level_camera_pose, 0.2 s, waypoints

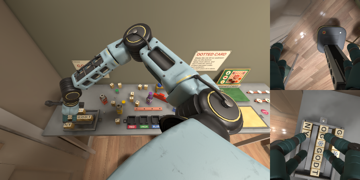R -333 502 244, -40 91 -5, -22 -4 97, 31, tips 19 -24 131, 19 24 131, -19 24 131, -19 -24 131. L -344 301 -100, 0 100 0, 70 0 71, 112, tips 19 66 131, 19 -66 131, -19 -66 131, -19 66 131. Base. Head -46 50. Camera 597, 0 77 64, 100 0 0
R417625311460591495478496597031t500500500i500500500m500500500r500500500 L414575225500600500570500571112t500500500i500500500m500500500r500500500 B500500500 E500500

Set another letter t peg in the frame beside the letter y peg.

R434624323478597493439492579031
